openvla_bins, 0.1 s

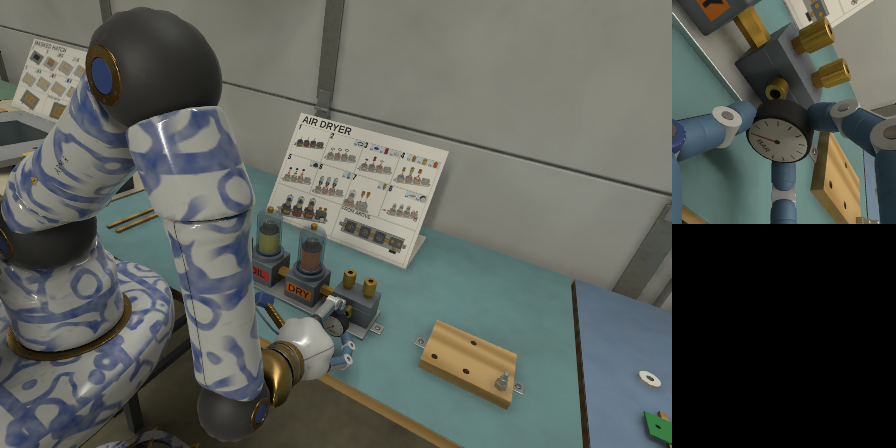R -2 168 623, 43 -9 90, 88 -17 -43, 38, tips 0 -29 146, 22 12 146, -23 13 146. Base. Camera 510, 13 -87 -48

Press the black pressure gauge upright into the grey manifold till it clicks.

128 131 130 129 128 128 41 128 128 128 128 128 128 128 128 128 128 128 128
